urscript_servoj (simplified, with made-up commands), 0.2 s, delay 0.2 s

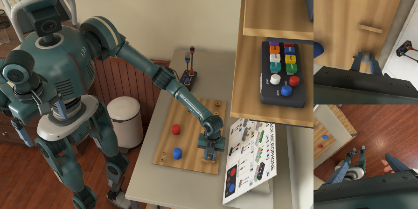R joints -8 131 41 110 -41 98 -138, 321 -265 534, 0 0 -100, 0 -100 0, 110. L joints 52 18 -49 44 -133 81 -52, 580 242 29, 0 0 -100, 93 38 0, 24. Torso joints 497. Base. Camera 931 -518 1152, -46 55 -69, 80 59 -6
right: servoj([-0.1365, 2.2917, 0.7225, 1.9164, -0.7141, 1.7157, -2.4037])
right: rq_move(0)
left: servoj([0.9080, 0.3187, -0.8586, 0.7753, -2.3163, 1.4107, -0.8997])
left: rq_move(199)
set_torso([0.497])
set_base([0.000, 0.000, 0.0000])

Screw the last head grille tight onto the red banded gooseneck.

right: servoj([-0.1354, 2.2934, 0.7237, 1.9144, -0.7122, 1.7177, -2.4037])
left: servoj([0.8910, 0.3662, -0.8193, 0.8793, -2.3265, 1.4777, -0.8831])
left: rq_move(223)
set_torso([0.496])
set_base([0.000, 0.000, -0.0003])
